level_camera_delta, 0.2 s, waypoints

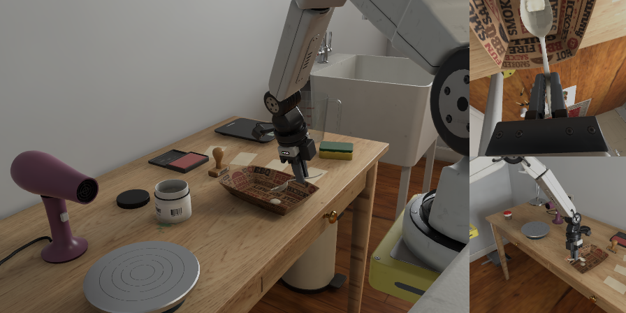R 133 408 868, 25 96 14, 57 -26 78, 7. Camera 501, -1 38 92, 100 3 0

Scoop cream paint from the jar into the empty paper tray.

R494495505488501487497
